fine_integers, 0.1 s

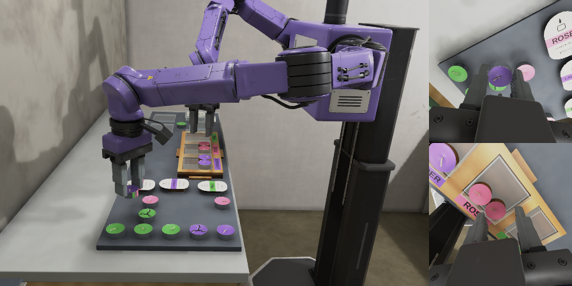R 424 7 83, 0 0 -100, 84 -54 0, 42. L 598 361 78, 1 0 -100, -64 -77 -1, 35. Base. Camera 494 1081 454, -10 -93 -36, -100 9 4
42390,749,8310,-27557,-15081,-18,4244,59823,36114,7834,-29491,10759,-184,3543,0,0,0

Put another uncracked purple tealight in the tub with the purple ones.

44108,-6418,8377,-27561,-15084,-9,4644,55973,30241,8407,-29520,10790,-53,3239,1,-1,-3
